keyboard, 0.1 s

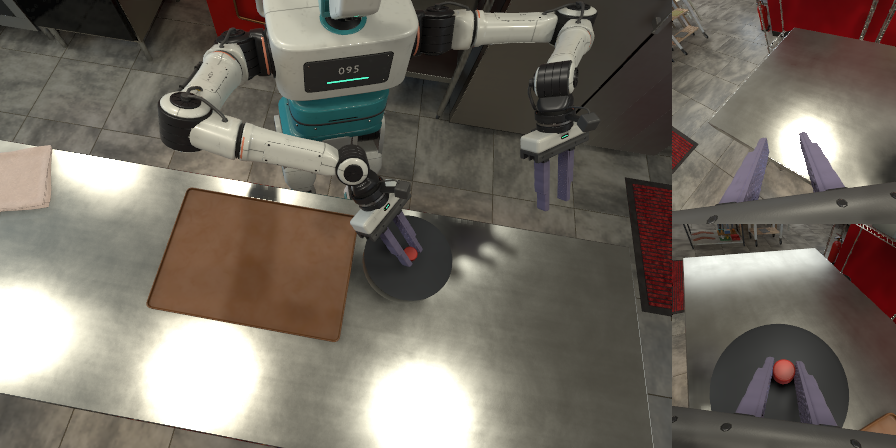R 191 792 245, 55 71 -44, -62 -1 -78, 31. L 503 735 355, 29 75 -60, -90 0 -44, 46. Camera 1883, 3 93 37, 100 -3 0

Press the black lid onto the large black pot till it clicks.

R> x31
